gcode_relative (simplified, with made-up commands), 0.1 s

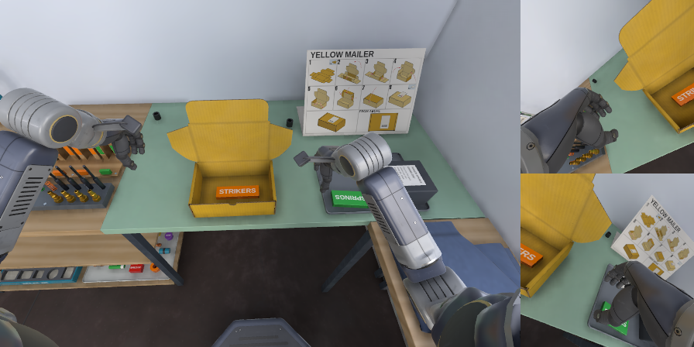R 497 -187 885, 0 0 -100, 100 -5 0, 60, tips 15 9 124, 21 84 125, 4 85 125, -13 85 122, -28 87 110. L 506 282 979, 1 1 -100, -100 0 -1, 34, tips 15 -22 125, 21 -71 126, 4 -71 125, -13 -72 122, -27 -74 109. Base. Camera 109 -3 1399, 62 -3 -78, -4 -100 0

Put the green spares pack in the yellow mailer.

T1 G91 G1 X0.5 Y-29.2 Z-2.6 A0.2 B0.0 C-0.5 S60.6
T2 G91 G1 X0.0 Y0.0 Z0.0 A0.0 B0.0 C0.0 S33.8
